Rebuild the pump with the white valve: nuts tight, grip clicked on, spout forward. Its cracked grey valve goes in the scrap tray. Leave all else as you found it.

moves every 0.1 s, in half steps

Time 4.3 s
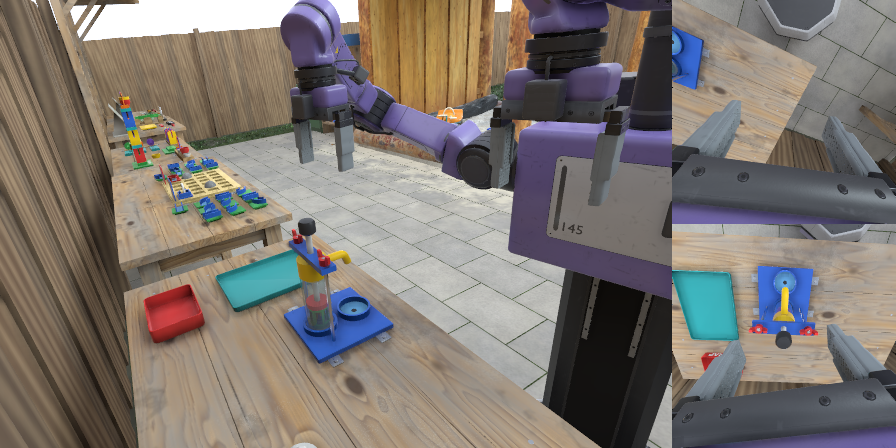C524 R492547417500600500568500427094e520534484 L557544354500600500568500427094e628504312

hold
E491500
E467500
E433500
E399500
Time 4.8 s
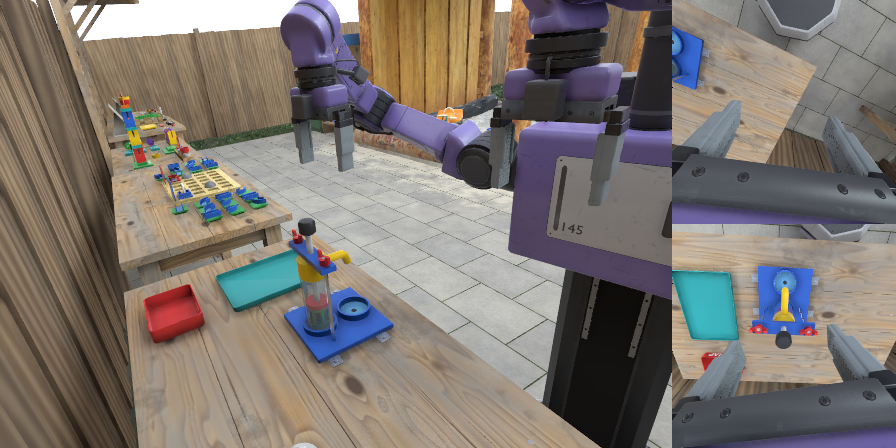C524 R492547417500600500568500427094e520534484 L557544354500600500568500427094e628504312

E375500
E364500
E370500
E390500
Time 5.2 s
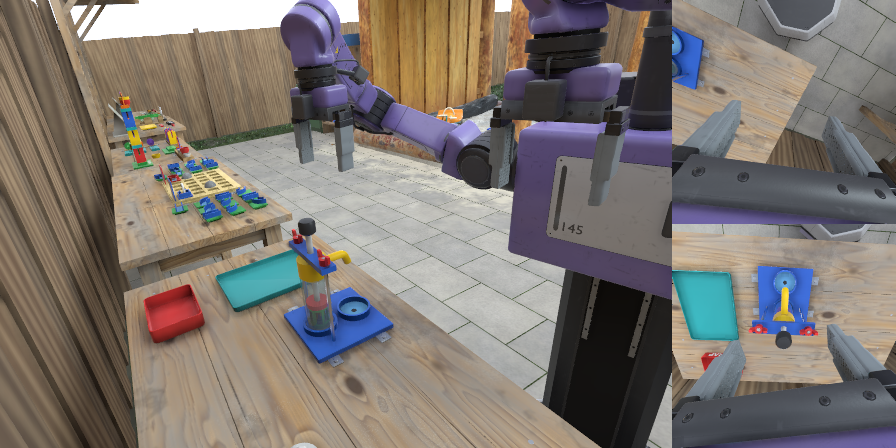C524 R492547417500600500568500427094e520534484 L557544354500600500568500427094e628504312

E425500
hold
hold
hold
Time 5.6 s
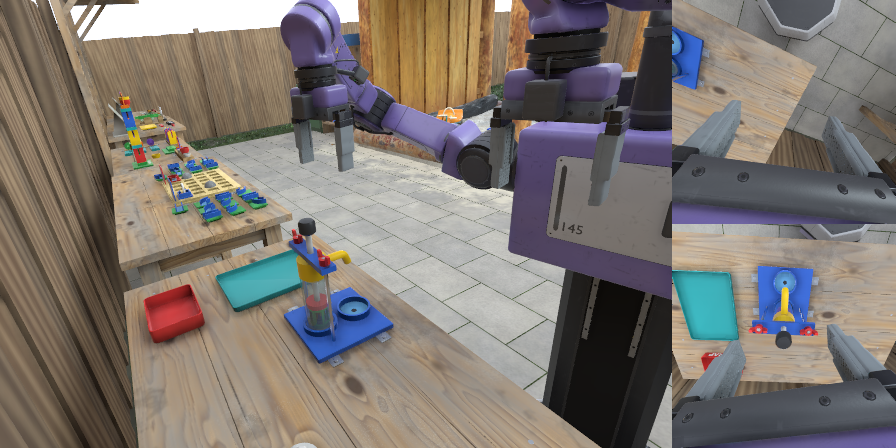C524 R492547417500600500568500427094e520534484 L557544354500600500568500427094e628504312

hold
hold
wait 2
R500494500 L500494500
R500482500e500482500 L500482500e500482500
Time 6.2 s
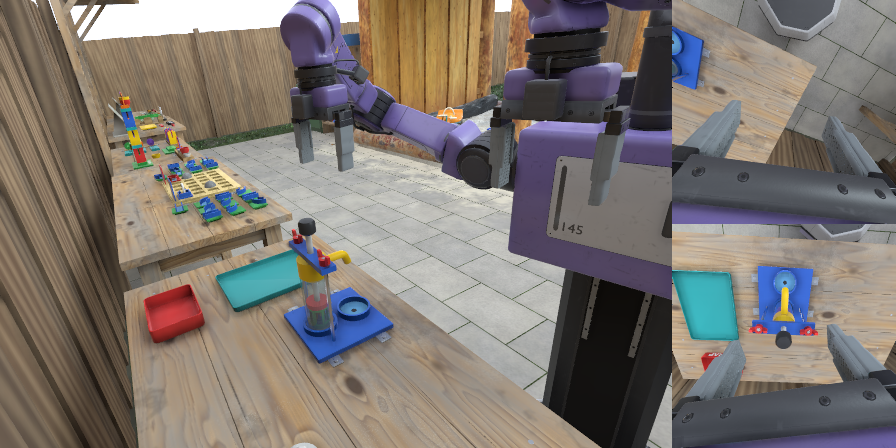C524 R492547417500600500568500427094e520534484 L557543354500600500568500427094e628504312

R500464500e500464500 L500464500e500464500
R500446500e500446500 L500446500e500448500
R503432500e501434499 L501432499e501440504
R503432500e503434497 L501432499e501440504
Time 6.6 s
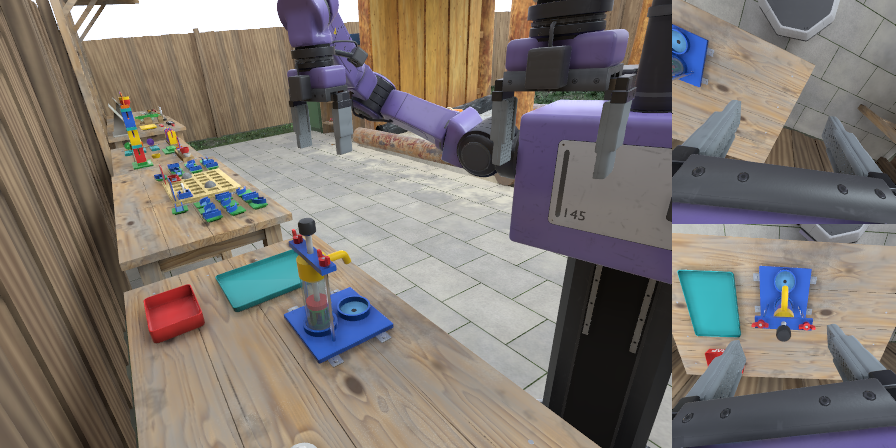C524 R492538417500600500568500427094e520527484 L557535354500600500568500427094e628497313

R500438500e501440499 L500438500e501442501
R500442500e500442500 L500442500e500444500
R500444500e500444500 L500444500e500442500
R500446500e499446501 L500448500e500444497
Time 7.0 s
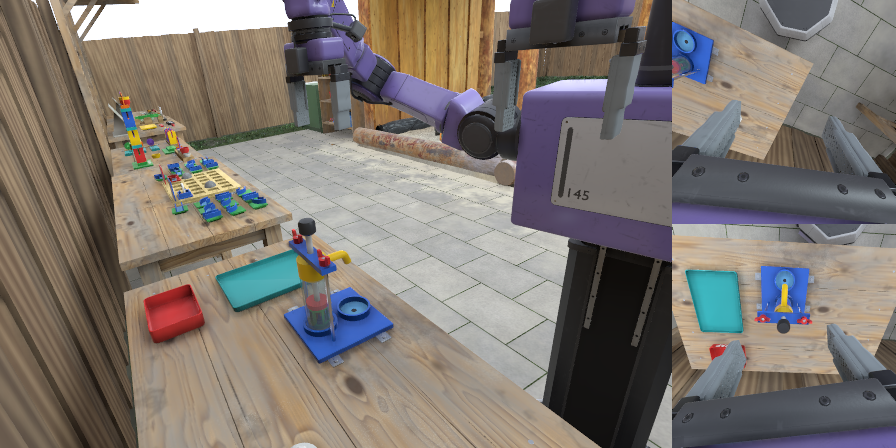C524 R492529417500600500568500427094e521517484 L557526354500600500568500427094e628488313

R500458500e497456503 L503458500e500448494
R500474500
L500488500
hold
